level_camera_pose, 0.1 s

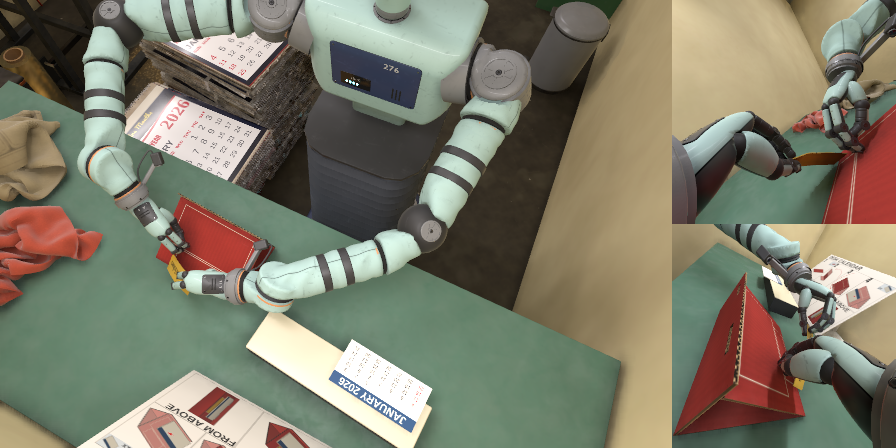R -309 862 386, 28 96 5, 44 -8 -90, 0, tips 20 64 85, 19 66 104, 4 62 105. L -272 827 280, -62 74 28, 79 57 23, 0, tips 12 -25 105, 17 -36 99, 4 -38 98. Base. Camera 904, 2 90 44, 100 -2 0
R423715347528596505544492410000t500500500i500500500m500500500 L432707320438574528579557523000t500500500i500500500m500500500 B500500500

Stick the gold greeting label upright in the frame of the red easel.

R423716347528596506544493410000t499502497i497492502m500500501 Lt501499500
